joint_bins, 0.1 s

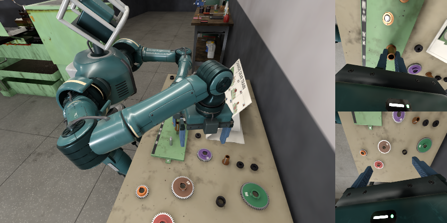R joints 117 48 -96 83 -74 107 -71, 491 -300 297, 0 -1 -100, 96 27 -1, 110. L joints 89 8 -93 99 -91 87 1, 378 -45 89, 0 0 -100, 100 2 0, 20. Torso joints 392. Base. Camera 464 -624 687, -17 73 -66, 98 20 -3

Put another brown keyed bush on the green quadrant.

128 128 128 128 128 128 128 255 125 128 125 127 124 125 128 0 128 128 128 128
